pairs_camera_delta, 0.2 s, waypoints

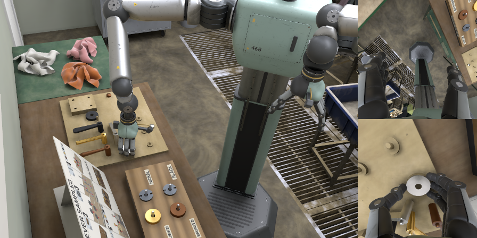R -203 113 1525, -7 73 68, -8 67 -74, 50, tips 0 -32 145, 23 27 146, 0 36 147, -23 27 146. L 353 -10 1123, -6 73 68, -95 -25 19, 126, tips 0 76 145, 23 -74 147, 0 -74 147, -23 -74 147. Base. Camera 1160, 6 -73 -68

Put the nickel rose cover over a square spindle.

R: position x=+4 y=-5 z=-16 rotation rx=+0.0 ry=+0.5 rz=+0.0 grip=-14 thumb thumb_x=+0 thumb_y=+16 thumb_z=-4 index index_x=+0 index_y=-5 index_z=-1 middle middle_x=+0 middle_y=-16 middle_z=-3 ring ring_x=+0 ring_y=-6 ring_z=-1 | L: position x=+0 y=+0 z=+0 rotation rx=+0.0 ry=-0.1 rz=+0.1 | base forward=+0 left=+0 turn_left=+0.0
